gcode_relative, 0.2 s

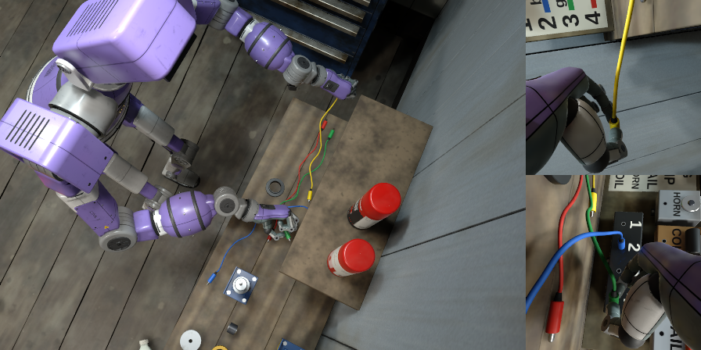R 567 -72 56, 72 -43 -55, 58 80 14, 2, tips 18 34 106, 18 57 108, 6 46 62, -10 43 55. L 544 473 46, 36 78 -52, -91 41 0, 2, tips 19 -33 107, 21 -55 109, 6 -45 62, -11 -43 56. Base. Camera 538 -286 1320, -9 26 -96, 90 43 3

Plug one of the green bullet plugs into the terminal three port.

T1 G91 G1 X2.6 Y10.9 Z6.6 A2.8 B-2.0 C7.2 S0.0
T2 G91 G1 X0.0 Y0.0 Z0.0 A0.0 B0.0 C0.0 S0.0
